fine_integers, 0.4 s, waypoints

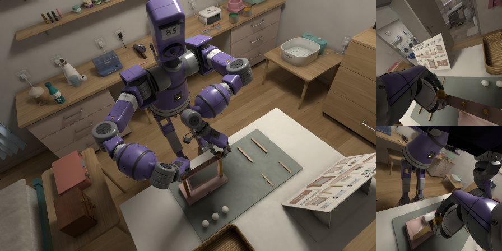R 474 -252 247, 0 -1 -100, -54 84 -1, 19, tips 14 30 124, 23 64 125, 6 65 124, -10 40 62. L 489 -62 247, 0 1 -100, -78 -63 -1, 20, tips 16 -29 124, 24 -65 125, 6 -64 125, -10 -40 63. Base. Camera 935 -371 1087, -60 26 -75, 55 82 -15
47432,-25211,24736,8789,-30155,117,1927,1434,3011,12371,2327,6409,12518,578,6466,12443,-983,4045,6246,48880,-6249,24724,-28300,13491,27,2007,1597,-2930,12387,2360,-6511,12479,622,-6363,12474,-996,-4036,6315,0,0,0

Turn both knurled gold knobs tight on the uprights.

47374,-25266,24724,-3280,-31249,60,364,1822,5918,11267,2137,4852,11996,560,5111,11936,-982,4049,5839,48899,-6262,24709,-21131,23227,62,419,1716,-5459,11380,2172,-5295,12077,543,-5040,11868,-995,-4040,5840,-21,7,1
